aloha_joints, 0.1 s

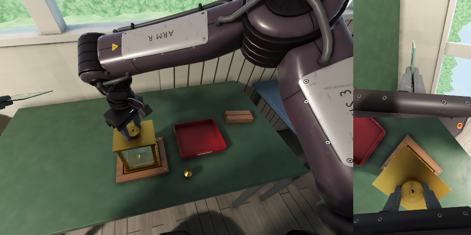R joints 122 -7 -115 81 -66 36 -53, 463 91 191, 0 0 -100, -79 62 0, 42. L joints 148 107 -118 134 -67 -24 24, 497 393 331, 88 7 -47, 47 3 88, 2. Torso joints 692. Base. Head -8 48. Camera 134 -8 602, 67 -10 -74, -14 -99 0
[2.583, 1.874, -2.054, 2.336, -1.168, -0.417, 0.418, 0.02, 2.135, -0.127, -2.004, 1.408, -1.156, 0.629, -0.931, 0.39, 0.692, 0.000, 0.000, 0.000, -0.142, 0.829]

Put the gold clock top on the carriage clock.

[2.583, 1.877, -2.053, 2.338, -1.167, -0.418, 0.416, 0.03, 2.127, -0.126, -2.005, 1.415, -1.151, 0.619, -0.925, 0.30, 0.692, 0.000, 0.000, 0.000, -0.140, 0.830]
